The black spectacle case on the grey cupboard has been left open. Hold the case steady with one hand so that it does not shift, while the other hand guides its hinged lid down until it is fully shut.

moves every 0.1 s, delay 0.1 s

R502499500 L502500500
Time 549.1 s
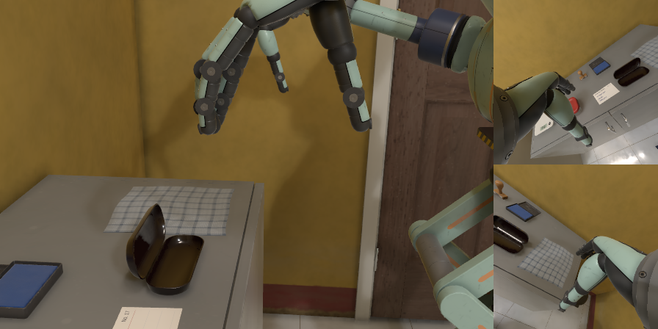C520 R502546478500600501400500510096t515488623i521606624m504606625r487607622e553516553 L509527356501600500600499490096t515512623i521394624m504394625r487393622e587531316

Rm500498500
Ri498500500m500481499r500489501
Ri496500500m500456485r500458494 L501499500
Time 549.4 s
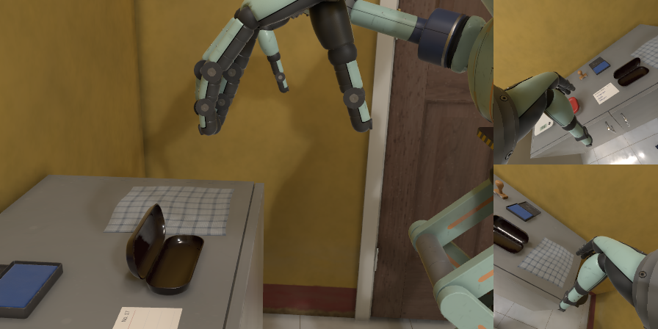C520 R502546478501600500400500510096t515488623i521606624m504602625r487605622e553516553 L509527356501600500600499490096t515512623i521394624m504394625r487393622e587531316

Ri495500500m502444462r502436467
R501500500i496500500m502457456r503447447
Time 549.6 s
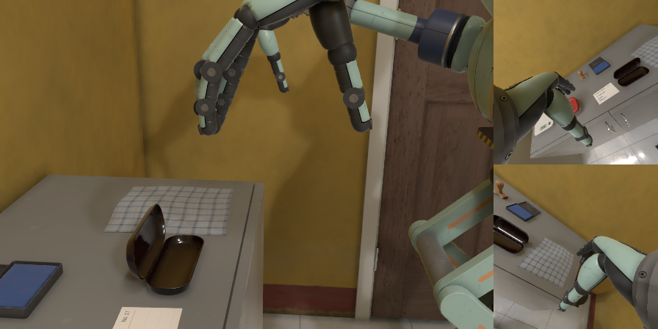C520 R502546478500600500400500510081t515488623i518606624m504563611r488565615e553516553 L509527356501600500600499490096t515512623i521394624m504394625r487393622e587531316

Rm502480467r502475456
Rm501495486r501496477
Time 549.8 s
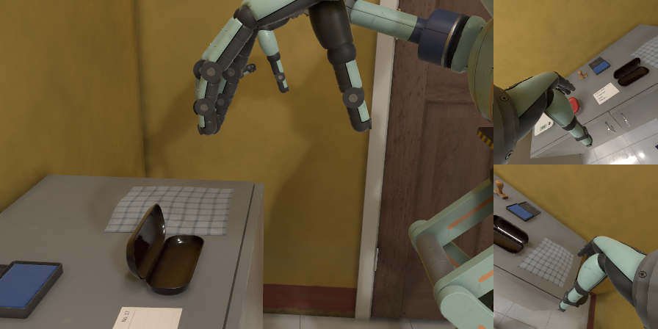C520 R502546478500600501400500510072t515488623i516605624m506544582r490540575e553516553 L509527356501600500600499490096t515512623i521394624m504394625r487393622e587531316

Rm500499493r500499493
Ri500497501m500500495r500500495
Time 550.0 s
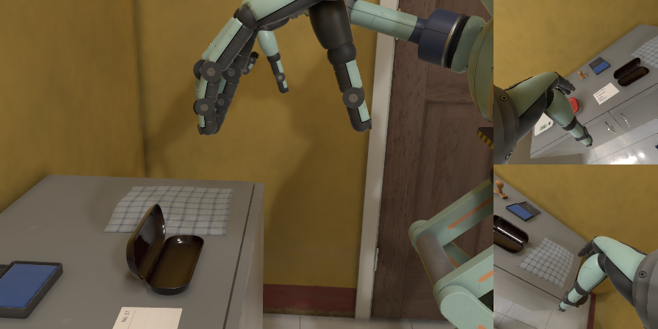C520 R502546478500600501400500510071t515488623i515605624m506543578r490540570e553516553 L509527356501600500600499490096t515512623i521394624m504394625r487393622e587531316

R501502495499500502500t500503501i500492502 L498503506501501500500t500497501i500503501m500504500r500504500
R499508489498500505500t500505501i500491501 L492509515502503500500t500493501i500507501m500507500r500507500
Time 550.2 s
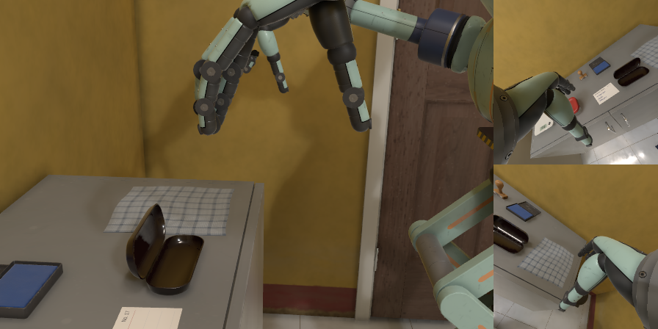C520 R502547477499600500400499510070t515488623i515602625m506543574r490540567e552516552 L509528357501600501599499490096t515512623i521395624m504394625r488394622e586531317

R497515481498499507500i500493500 L485515524502504500500t500490501i500510501m500510500r500510500
R495520476497499509500t500504501i500496500 L479520532503505499500t500489500i500511500m500511500r500511500
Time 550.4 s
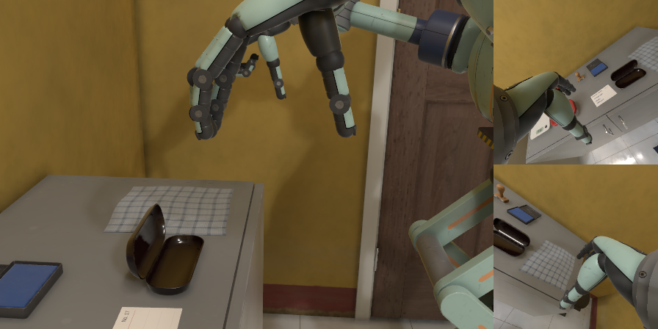C520 R501550473494600498401494509062t515492624i516596625m506543574r490540567e551518551 L506531362501600502599499487089t515505624i521402626m504400625r488400622e583532318

R495523472496499511500t500505500i500494500 L476523536504506499500t500489500i500510500m500511500r500511500
R495524472496499511500t500506500i500493500 L476524537504507500500t500498500i500501500m500501500r500506500
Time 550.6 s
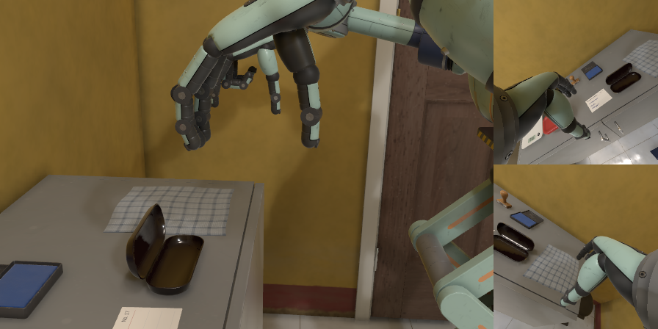C520 R499555467486599496401487509059t515494624i516594625m506543574r490540567e549522548 L500536370503600505598498482076t515499624i521408625m504407625r488407622e578533320

R496523472496499511500 L477524536504507500500t500493500i500504500m500502500r500506500
R496523473496499511500t500505500i500495500e491519484 L478525536504506499500t500497500i500501500m500502500r500501500
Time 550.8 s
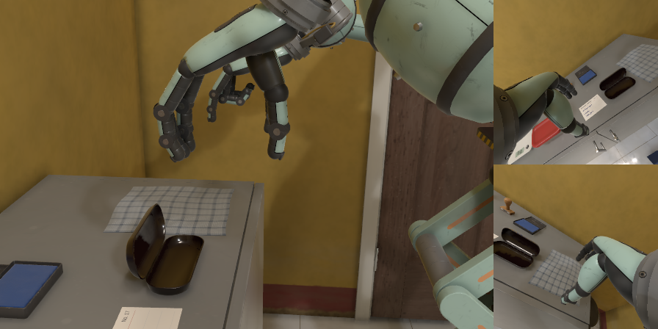C520 R497560461479597493403479508052t515498624i516589625m506543574r490540567e547525544 L495541378503600507597499477075t515498624i521408626m504407625r488410622e573535323

R495524473496499511500t500505500i500494500 L478525536503506499500t500495500i500504500m500505500r500503500
R495525473496499511500t500506500i500494500 L477525537504507500500i500503500m500505500e467511523
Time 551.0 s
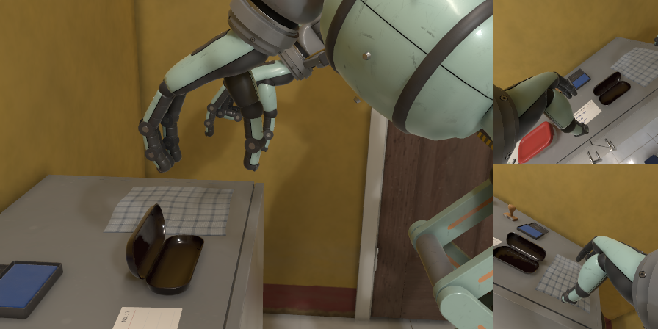C520 R496565455471595490405472508049t515501624i516586625m506543574r490540567e545529541 L490547386505599510596498473068t515494624i521411625m504410625r488411622e567538326

R495524473496499511500t500505500i500494500 L477525536504506500500t500495500m500501500e470511523
R495524473496499512500t500505500i500495500 L478525535504506500500t500499500i500501500m500501500
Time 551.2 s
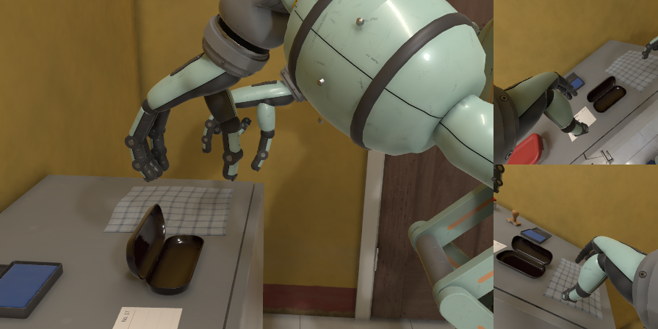C520 R494571449463592487407464509043t515504624i516582625m506543574r490540567e543533536 L484552394506599512595498468065t515492624i521413625m504413625r488413622e562540330

R495525473496499512500t500505500i500495500 L478526535504506500500i500501500m500501500
R495527474496499511500t500505500i500495500 L478528534504506500500
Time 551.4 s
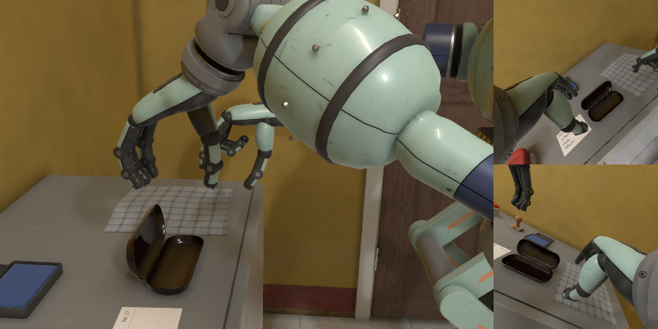C520 R492576443456588484410456509039t515507624i516579625m506543574r490540567e542538531 L479558402507599515593499464063t515491624i521413625m504413625r488413622e557543334

R495525475496499511500t500505500i500495500e497524478 L479528533504506500500
R496523477497499510500t499504500i499496500 L481526530503506500500
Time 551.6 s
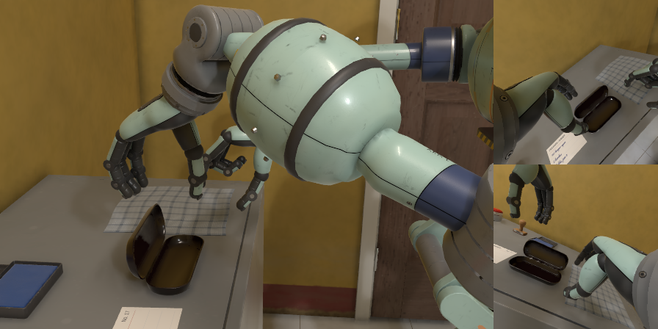C520 R491582438449584481414450510035t515510624i516576625m506543574r490540567e541543526 L474564409508598517591499459063t515492624i521414625m504413625r488413622e552546339

R497519481497499509500t500504500i500496500 L485522525502505500500
R498515486498500507500t500504500i500496500 L489517519502504500500
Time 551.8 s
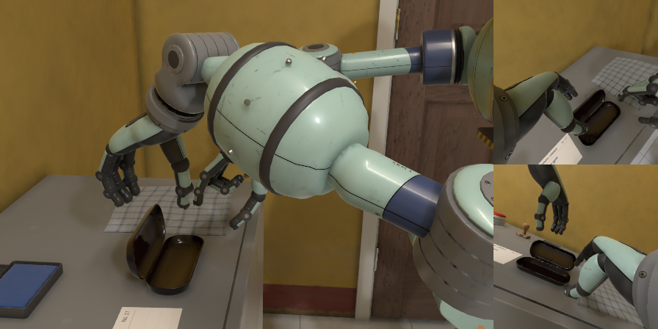C520 R489586433444580479418444510031t515512624i515574625m506543574r490540567e541547522 L470570415510598518590499455063t515492624i521414625m504413625r488413622e549548344

R500509491499500504500t500505500i500496500 L494510512502502500500
Rt500505500i499496500
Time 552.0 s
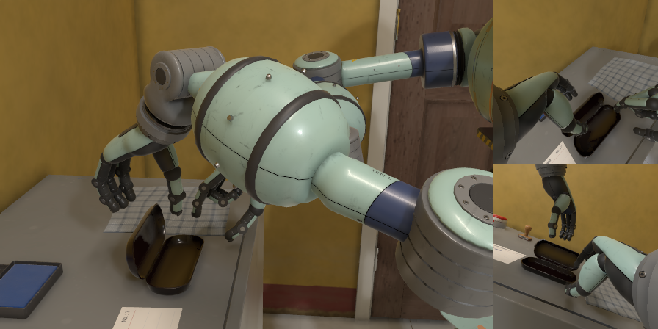C520 R489588431441578479419442511027t515515624i516572625m506543574r490540567e541550520 L468572418511597520589500454063t515492624i521414625m504413625r488413622e547550346

Rt500505500i499496500
Rt500505500i500496500
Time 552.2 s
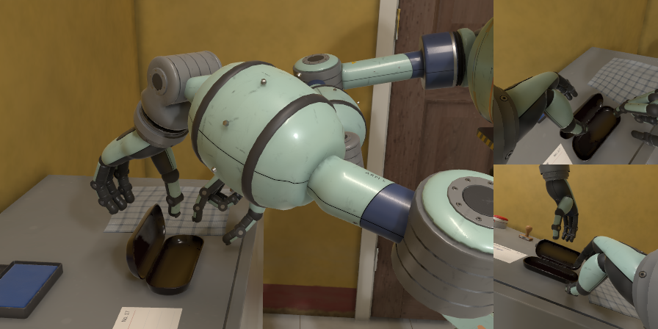C520 R489588431441578478420442511024t515518624i515570625m506543574r490540567e541550520 L468572418510597520589500454063t515492624i521414625m504413625r488413622e547550346

Rt500505500i500495500
Rt500505500i500495500
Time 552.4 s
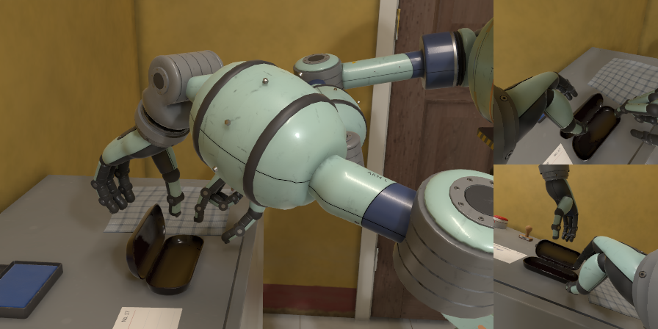C520 R489588431441578478420442511020t515521624i515567625m506543574r490540567e541550520 L468572418510597520589500454063t515492624i521414625m504413625r488413622e547550346

Rt500505500i500495500
Rt500505500i500495500 L503498500
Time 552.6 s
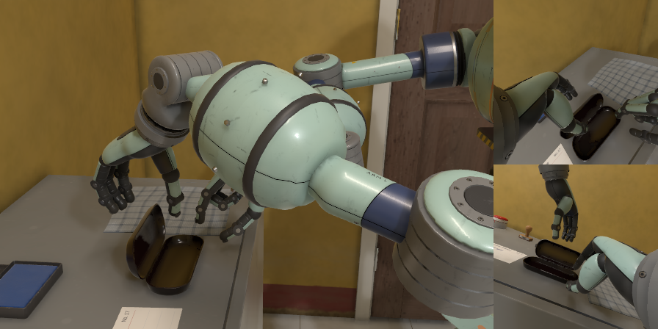C520 R489588431441578478419442511015t515523624i515564625m506543574r490540567e541550520 L468572418510597520589500454063t515492624i521414625m504413625r488413622e547550346

Rt500505500i501495500
Rt500505500i501495500
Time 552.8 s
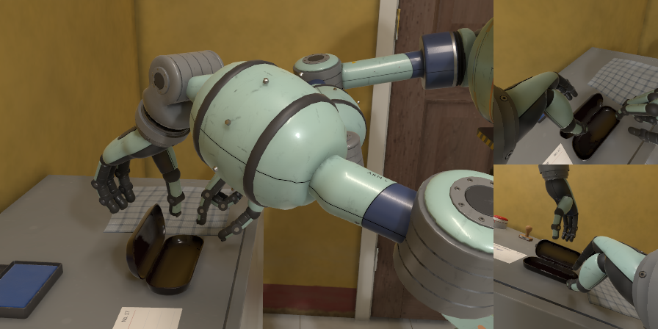C520 R489588431441578478419442511011t515526624i515562626m506543574r490540567e541550520 L469572418510597520589500454063t515492624i521414625m504413625r488413622e547550346

Rt500505500i501495500
Rt500505500i500495500
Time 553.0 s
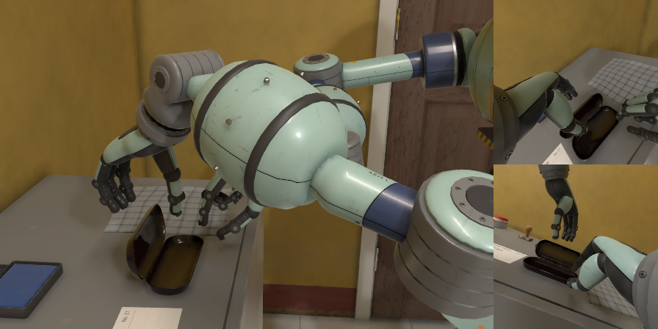C520 R489588431441578478419442511007t515529624i516559626m506543574r490540567e541550520 L469572418510597520589500454063t515492624i521414625m504413625r488413622e547550346

Rt500505500i500495500
Rt499505500i500495500
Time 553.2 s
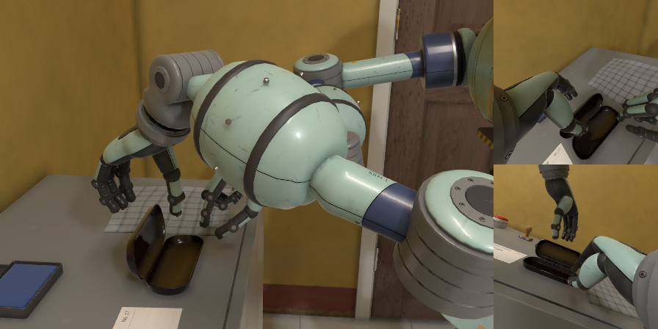C520 R489588431441578478419442511002t515532624i516556626m506543574r490540567e541550520 L469572418510597520589500454063t515492624i521414625m504413625r488413622e547550346

Rt500505500i501495500
Rt500505500
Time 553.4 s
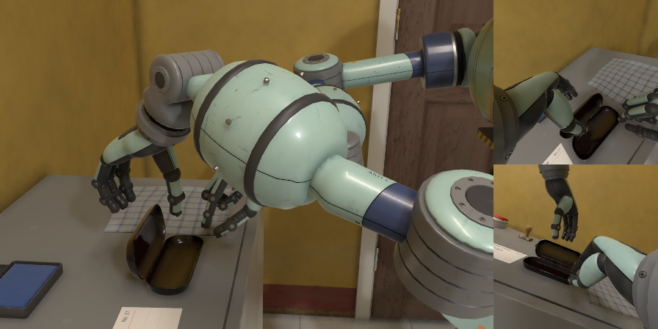C520 R489588431441578478419442511000t515535624i516553626m506543574r490540567e541550520 L469572418510597520589500454063t515492624i521414625m504413625r488413622e547550346

R501500500t500505500 L500502500
R500505499499500500500t500505500 L498510502
